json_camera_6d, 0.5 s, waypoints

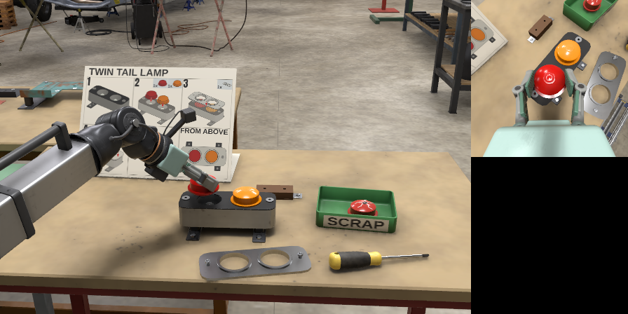R -68 45 1120, 62 43 65, 58 31 -76, 55. Camera 604, -2 -92 -39
{"arm": {"position": [-0.068, 0.045, 1.120], "rotation": [0.529, -0.847, 0.050, 0.575, 0.314, -0.755], "gripper": 0.055}}

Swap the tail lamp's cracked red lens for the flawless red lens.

{"arm": {"position": [-0.057, 0.060, 1.139], "rotation": [0.527, -0.849, 0.041, 0.565, 0.314, -0.763], "gripper": 0.049}}
